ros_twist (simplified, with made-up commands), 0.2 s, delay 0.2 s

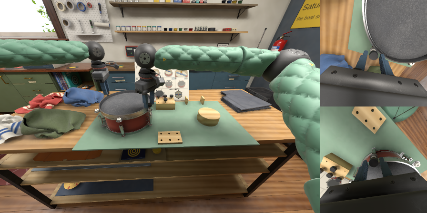R 598 65 155, 1 0 -100, -82 57 -1, 34. L 732 330 159, 0 -1 -100, -99 -15 0, 34. Base. Head 1 32. Camera 152 5 424, 84 1 -54, 2 -100 0

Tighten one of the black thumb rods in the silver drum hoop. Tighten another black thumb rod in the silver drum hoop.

right_twist: {linear: {x: 0.000, y: 0.000, z: 0.000}, angular: {x: 0.00, y: 0.00, z: 0.10}}
right_gripper: {position: 0.000}
left_twist: {linear: {x: 0.001, y: 0.000, z: 0.002}, angular: {x: -0.01, y: 0.01, z: 0.08}}
left_gripper: {position: 0.000}
cmd_vel: {linear: {x: 0.000, y: 0.000}, angular: {z: 0.00}}
head: {pan: 0.00, tilt: 0.00}
